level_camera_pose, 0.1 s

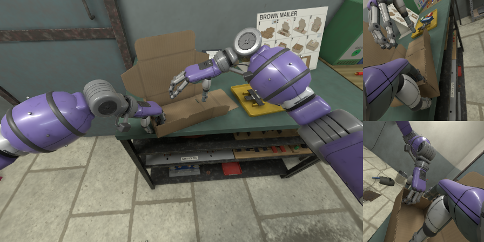R 25 329 373, -28 96 2, -95 -28 -12, 96, tips 15 -12 123, 21 105 124, 4 106 125, -12 106 122. L -97 424 311, 1 100 0, -76 1 -65, 24, tips 15 -27 124, 21 -67 126, 4 -67 125, -13 -68 122. Base. Head -5 51. Camera 457, 0 78 63, 100 0 0
R506582343472596502405472488096t500500500i500500500m500500500r500500500 L476606328501600500424501435024t500500500i500500500m500500500r500500500 B500500500 E500500

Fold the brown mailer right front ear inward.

R516582332474596506403474500096i500501500 L476604328500600499433499426031t500504500i500497500m500498500r500497500
